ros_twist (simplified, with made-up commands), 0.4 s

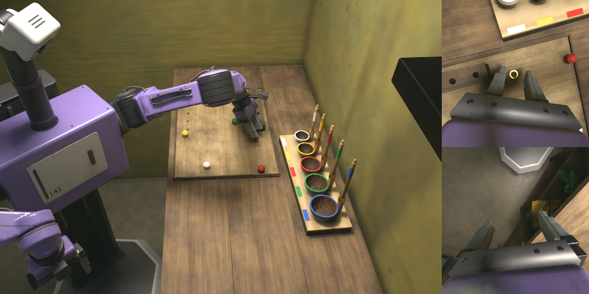R 355 -161 182, 0 0 -100, 0 100 0, 94. L 217 652 65, 42 19 -89, 42 -91 1, 40. Base. Camera 930 -194 1058, -52 49 -70, 68 73 0

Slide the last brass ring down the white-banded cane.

right_twist: {linear: {x: 0.000, y: 0.000, z: 0.000}, angular: {x: 0.00, y: 0.00, z: 0.00}}
right_gripper: {position: 0.094}
left_twist: {linear: {x: 0.004, y: 0.002, z: -0.020}, angular: {x: 0.26, y: -0.60, z: -0.17}}
left_gripper: {position: 0.040}
cmd_vel: {linear: {x: 0.000, y: 0.000}, angular: {z: 0.000}}
